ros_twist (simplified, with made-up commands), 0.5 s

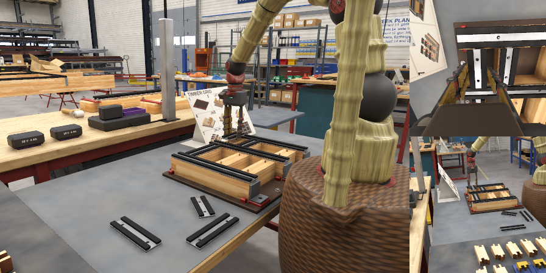R 608 -95 114, 1 0 -100, -97 -22 -1, 45. Base. Camera -300 708 436, 78 -56 -27, -58 -81 0

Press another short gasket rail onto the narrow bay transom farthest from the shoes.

twist: {linear: {x: 0.002, y: 0.002, z: -0.002}, angular: {x: 0.00, y: 0.00, z: 0.00}}
gripper: {position: 0.033}
cmd_vel: {linear: {x: 0.000, y: 0.000}, angular: {z: 0.000}}
